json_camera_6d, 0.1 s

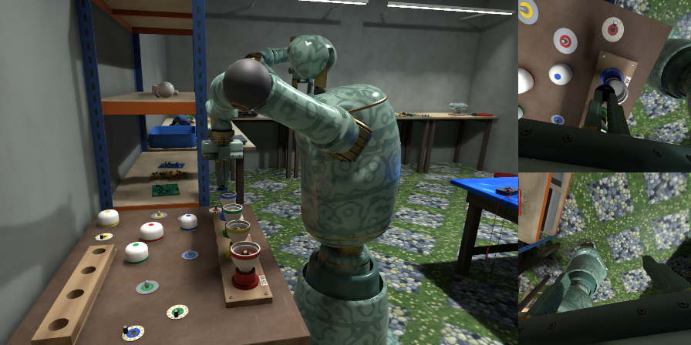R 201 -343 1516, -2 97 26, 65 -19 74, 110. L -107 28 940, -3 96 27, 96 -5 26, 9. Base. Camera 411, 2 -96 -27
{"right": {"position": [0.201, -0.343, 1.516], "rotation": [-0.758, -0.185, 0.625, 0.652, -0.186, 0.735], "gripper": 0.110}, "left": {"position": [-0.107, 0.028, 0.940], "rotation": [-0.262, -0.266, 0.927, 0.965, -0.046, 0.260], "gripper": 0.009}, "base": [0.000, 0.000, 0.000]}

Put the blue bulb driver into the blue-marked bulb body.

{"right": {"position": [0.200, -0.343, 1.516], "rotation": [-0.758, -0.185, 0.625, 0.652, -0.186, 0.735], "gripper": 0.110}, "left": {"position": [-0.091, 0.027, 0.942], "rotation": [-0.378, -0.258, 0.889, 0.925, -0.087, 0.369], "gripper": 0.008}, "base": [0.000, 0.000, 0.000]}
